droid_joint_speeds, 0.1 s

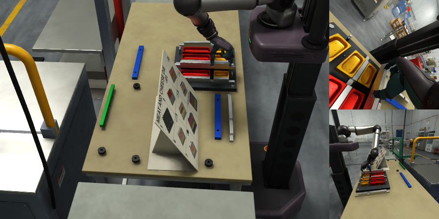R joints -17 86 -48 113 -118 -67 -82, 240 -112 942, 1 30 -95, -100 1 -1, 46, tips 15 3 125, 15 82 125, 7 45 63, -10 43 56, -22 42 51. Torso joints 933. Base. Camera 342 1354 2058, 9 -71 -70, -100 -9 -3

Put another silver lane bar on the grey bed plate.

[0.00, 0.00, 0.00, 0.00, 0.00, 0.00, 0.00, 0.68, 0.000, 0.000, 0.000, 0.000, 0.000, 0.000, 0.000, 0.000, 0.000, 0.000, 0.000, 0.000, 0.000, 0.000, 0.000, 0.000, 0.000, 0.000, 0.00]
